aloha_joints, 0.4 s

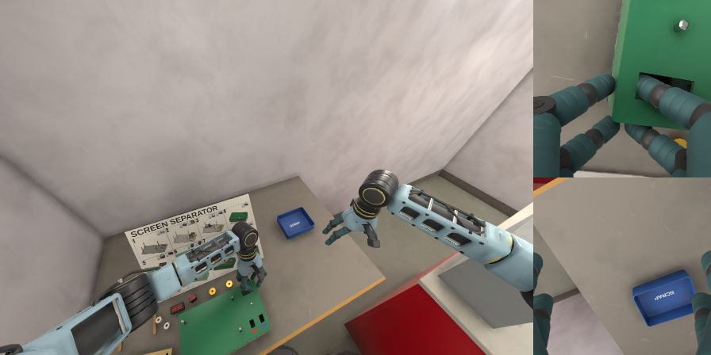R joints 47 61 -56 116 71 -94 -42, 418 -258 267, 0 0 -100, 0 100 0, 112, tips 19 -66 131, 19 66 131, -19 66 131, -19 -66 131. L joints 31 16 -63 75 54 -90 -7, 347 51 61, -35 -8 -93, -54 83 13, 11, tips 18 15 130, 19 -12 130, -19 -9 130, -19 10 129. Torso joints 930. Base. Head 0 43. Camera 137 -2 785, 73 0 -68, 0 -100 0
[0.545, 0.274, -1.092, 1.312, 0.944, -1.562, -0.129, 0.10, 0.018, 0.015, 0.130, 0.019, -0.012, 0.130, -0.019, -0.009, 0.130, -0.019, 0.010, 0.129, 0.823, 1.072, -0.974, 2.028, 1.233, -1.639, -0.734, 1.00, 0.019, -0.066, 0.131, 0.019, 0.066, 0.131, -0.019, 0.066, 0.131, -0.019, -0.066, 0.131, 0.930, 0.000, 0.000, 0.000, 0.000, 0.751]

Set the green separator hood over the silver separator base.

[0.551, 0.296, -1.079, 1.356, 0.958, -1.595, -0.117, 0.10, 0.018, 0.015, 0.131, 0.019, -0.012, 0.130, -0.019, -0.011, 0.130, -0.019, 0.012, 0.130, 0.823, 1.072, -0.974, 2.027, 1.233, -1.640, -0.734, 1.00, 0.019, -0.066, 0.131, 0.019, 0.066, 0.131, -0.019, 0.066, 0.131, -0.019, -0.066, 0.131, 0.930, 0.000, 0.000, 0.000, -0.001, 0.751]
